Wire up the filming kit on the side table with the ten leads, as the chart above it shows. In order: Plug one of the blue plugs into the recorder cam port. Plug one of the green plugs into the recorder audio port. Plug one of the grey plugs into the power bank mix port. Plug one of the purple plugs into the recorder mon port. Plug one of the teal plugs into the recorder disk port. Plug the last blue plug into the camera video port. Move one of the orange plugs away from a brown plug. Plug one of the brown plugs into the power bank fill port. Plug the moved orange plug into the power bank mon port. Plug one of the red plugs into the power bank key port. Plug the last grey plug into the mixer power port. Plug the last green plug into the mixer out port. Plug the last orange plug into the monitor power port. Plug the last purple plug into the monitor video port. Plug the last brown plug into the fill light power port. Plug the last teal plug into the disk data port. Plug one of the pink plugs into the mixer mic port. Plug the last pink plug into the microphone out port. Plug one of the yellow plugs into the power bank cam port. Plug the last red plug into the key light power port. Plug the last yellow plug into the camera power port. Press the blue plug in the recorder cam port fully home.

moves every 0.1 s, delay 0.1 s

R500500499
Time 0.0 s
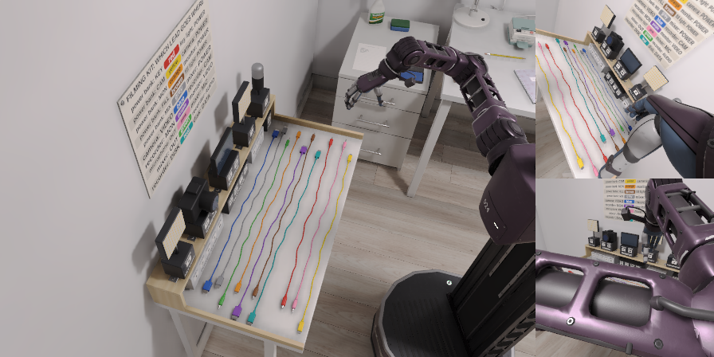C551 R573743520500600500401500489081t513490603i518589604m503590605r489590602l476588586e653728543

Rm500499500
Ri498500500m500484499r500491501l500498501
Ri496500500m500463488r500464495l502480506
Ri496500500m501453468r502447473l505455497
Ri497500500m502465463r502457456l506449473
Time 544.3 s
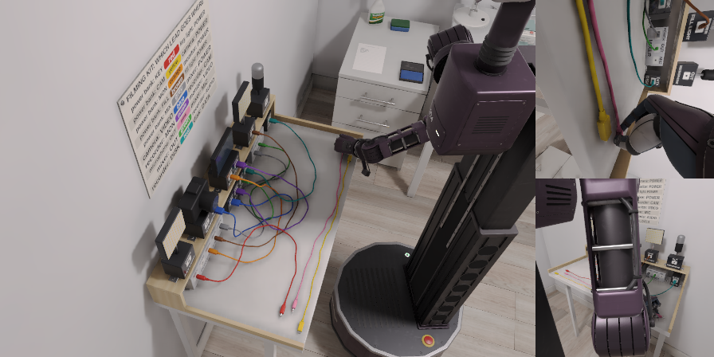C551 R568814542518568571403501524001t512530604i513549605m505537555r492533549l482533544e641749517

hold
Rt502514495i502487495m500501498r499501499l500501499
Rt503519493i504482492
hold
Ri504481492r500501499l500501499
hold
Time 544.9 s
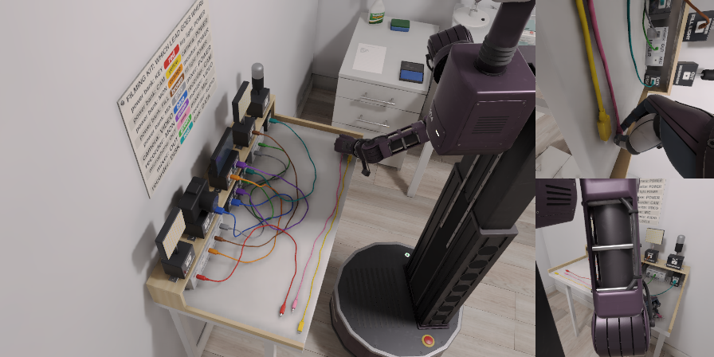C551 R568814542518568571403501524000t513531604i513548605m505538553r492535548l482535543e641749517

Rr500501499
hold
hold
Rt503519492r500501499l502497503
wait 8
R500497499
R499492499
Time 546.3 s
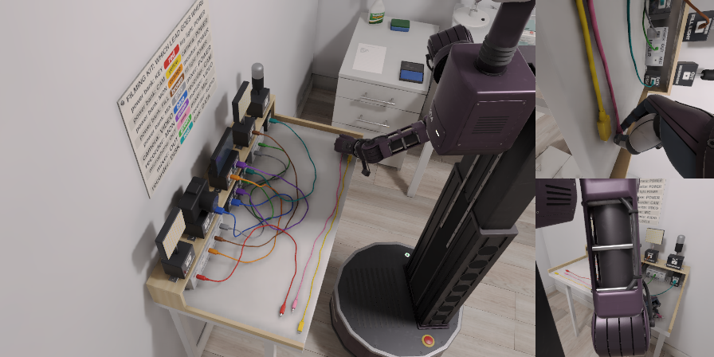C551 R568814542518568571403501524000t513531604i513548605m505538553r492536547l483532546e641749517

R494485500
R487478501500499500500
R474473503500496500500
R463471505500491500500
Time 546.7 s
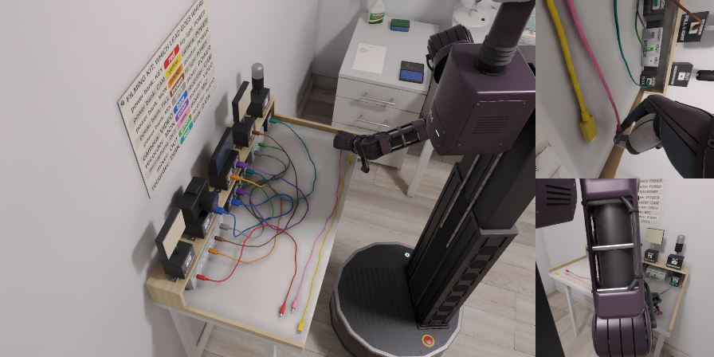C551 R565807542518568571403501523000t513531604i513548605m505538553r492536547l483532546e640749519

R460477504500481500500e485496531
R463483502501473501500e489489542
R467489500500469501500
R470492499500468500500
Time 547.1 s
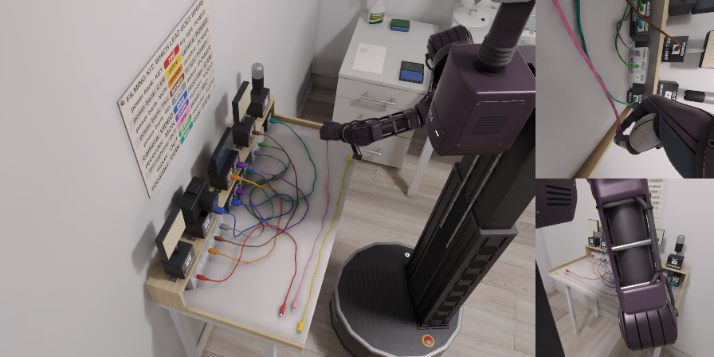C551 R549798544496568573400501495000t513531604i513548605m505538553r492536547l483532546e635745533

R472495499500467500500
R473497499499468500500
R473498499499468500500
R472498499499467500500
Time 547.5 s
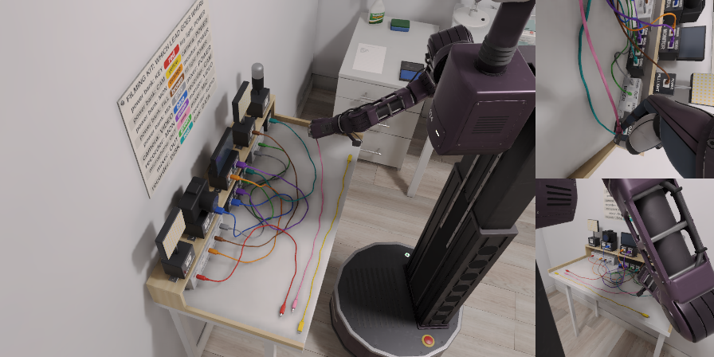C551 R538796543469568566410501457000t513531604i513548605m505538553r492536547l483532546e630739546

R472499499499467500500
R470500499499468500500
R467502500499469500500
R466504502499471500500
